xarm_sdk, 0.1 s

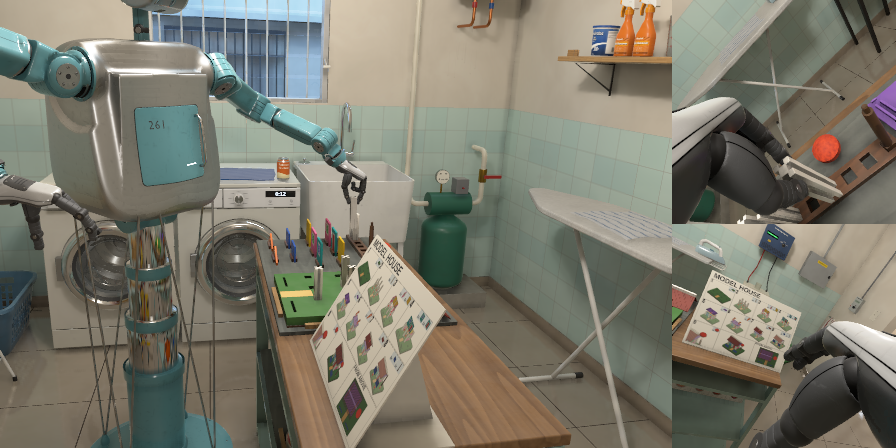R 337 -431 1129, 16 36 -92, 88 38 30, 96, tips 15 -12 123, 21 106 124, 4 106 125. L 273 628 998, 0 0 -100, -69 -72 0, 6, tips 15 -30 124, 16 -58 126, 7 -44 64. Base. Camera 1279 -980 1450, -53 80 -27, 82 56 4
right.set_servo_cartesian([336.8, -431.3, 1128.8, 161.9, -15.0, 118.3])
right.set_gripper_position(850)
right.move_thumb(15.0, -12.0, 123.1)
right.move_index(21.2, 105.6, 124.2)
right.move_middle(4.1, 106.3, 125.3)
left.set_servo_cartesian([273.4, 627.7, 997.8, -179.9, 0.2, -43.8])
left.set_gripper_position(57)
left.move_thumb(15.3, -29.6, 124.1)
left.move_index(15.7, -58.1, 125.8)
left.move_middle(6.7, -44.1, 63.5)
base.move(0.0, 0.0, 0.0)

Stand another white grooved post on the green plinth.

right.set_servo_cartesian([337.3, -431.2, 1128.9, 162.0, -15.0, 118.3])
left.set_servo_cartesian([289.6, 578.0, 1006.8, -180.2, 0.1, -43.9])
left.set_gripper_position(0)
left.move_thumb(16.3, -38.9, 121.6)
left.move_index(17.8, -47.9, 122.7)
left.move_middle(6.6, -44.1, 63.3)
base.move(0.0, -0.2, 0.0)
